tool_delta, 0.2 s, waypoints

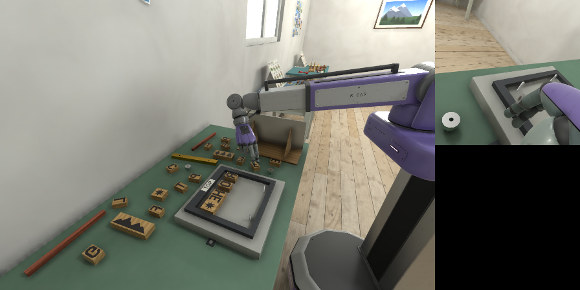R 143 452 737, 19 98 2, 12 -1 -99, 70, tips 15 6 122, 23 93 122, 6 89 123, -8 31 76, -18 32 67. Base. Camera 536, 0 48 88, 100 1 0

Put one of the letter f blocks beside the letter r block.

R515486514503506490499t500500500i500497501m500499500r500500501l500500502 B500500500
